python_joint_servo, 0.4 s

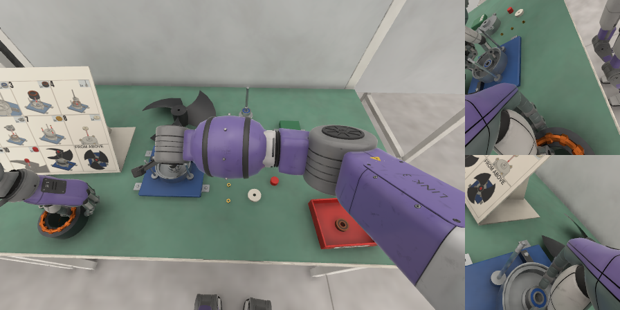R joints 76 -3 -93 83 29 -65 63, 417 207 40, 0 0 -100, 84 55 0, 16, tips 15 25 124, 15 68 125, 7 44 67, -10 42 59. L joints 105 100 -124 113 96 -45 -62, 254 413 35, -9 26 -96, -40 88 27, 15, tips 15 -31 124, 20 -62 125, 3 -62 125, -13 -53 119. Torso joints 504. Base. Head 4 55. Camera 114 5 537, 57 4 -82, 8 -100 0
right.servo_j([1.333, -0.051, -1.631, 1.448, 0.502, -1.142, 1.108])
right.gripper.move(0.016)
right.move_thumb(0.015, 0.025, 0.124)
right.move_index(0.015, 0.068, 0.125)
right.move_middle(0.007, 0.044, 0.067)
right.move_ring(-0.010, 0.042, 0.059)
left.servo_j([1.826, 1.737, -2.166, 1.964, 1.682, -0.777, -1.091])
left.gripper.move(0.015)
left.move_thumb(0.015, -0.031, 0.124)
left.move_index(0.020, -0.062, 0.125)
left.move_middle(0.003, -0.062, 0.125)
left.move_ring(-0.013, -0.053, 0.119)
torso.move(0.504)
base.move(0.000, 0.000, 0.000)
head.move(0.075, 0.962)

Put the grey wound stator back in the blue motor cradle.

right.gripper.move(0.021)
right.move_thumb(0.015, 0.022, 0.124)
right.move_index(0.015, 0.072, 0.126)
right.move_middle(0.007, 0.044, 0.068)
left.servo_j([1.825, 1.732, -2.164, 1.965, 1.671, -0.783, -1.078])
left.gripper.move(0.001)
left.move_thumb(0.016, -0.069, 0.105)
left.move_index(0.020, -0.038, 0.115)
left.move_middle(0.004, -0.053, 0.122)
left.move_ring(-0.012, -0.050, 0.118)
